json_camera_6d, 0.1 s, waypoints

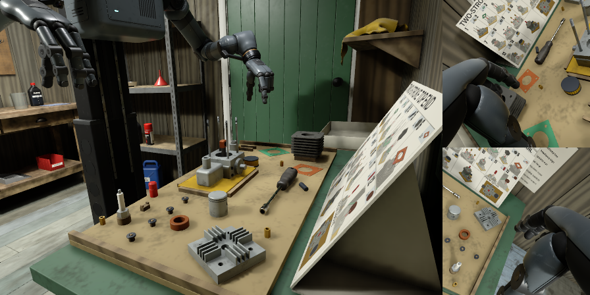R -269 -116 461, 5 96 26, 84 10 -53, 96, tips 17 -13 122, 29 106 123, 6 107 125, -18 107 121. L 129 -170 930, 5 96 26, -48 -21 85, 64, tips 17 10 123, 28 -97 125, 6 -44 75, -13 -40 67. Base. Camera 301, -5 -96 -26
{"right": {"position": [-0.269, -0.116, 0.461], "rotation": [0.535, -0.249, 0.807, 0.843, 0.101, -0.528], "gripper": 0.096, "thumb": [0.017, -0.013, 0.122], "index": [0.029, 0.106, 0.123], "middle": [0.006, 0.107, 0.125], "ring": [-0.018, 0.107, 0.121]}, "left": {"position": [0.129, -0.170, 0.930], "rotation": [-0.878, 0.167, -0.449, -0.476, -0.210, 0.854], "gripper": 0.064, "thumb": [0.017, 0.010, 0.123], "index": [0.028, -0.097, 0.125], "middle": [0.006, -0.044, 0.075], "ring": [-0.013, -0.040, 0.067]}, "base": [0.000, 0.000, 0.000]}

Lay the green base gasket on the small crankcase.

{"right": {"position": [-0.268, -0.115, 0.461], "rotation": [0.535, -0.249, 0.807, 0.843, 0.101, -0.528], "gripper": 0.096, "thumb": [0.017, -0.013, 0.122], "index": [0.029, 0.106, 0.124], "middle": [0.006, 0.107, 0.125], "ring": [-0.018, 0.107, 0.121]}, "left": {"position": [0.137, -0.169, 0.924], "rotation": [-0.939, 0.134, -0.316, -0.341, -0.241, 0.909], "gripper": 0.048, "thumb": [0.017, -0.002, 0.123], "index": [0.027, -0.086, 0.120], "middle": [0.006, -0.044, 0.075], "ring": [-0.013, -0.040, 0.067]}, "base": [0.000, 0.000, 0.000]}
